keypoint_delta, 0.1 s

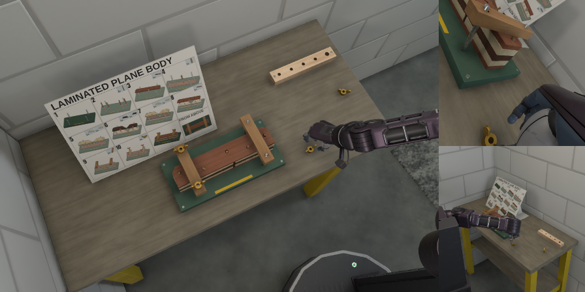R 296 1124 430, 0 100 0, -79 0 61, 19, tips 13 17 105, 13 61 105, 5 37 62, -8 34 55, -18 33 50. Base. Camera 1177, 1 94 35, 100 -1 0

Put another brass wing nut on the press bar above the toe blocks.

R500520501495501502502501496t500500500i500500500m500500500l500500500 B500500500
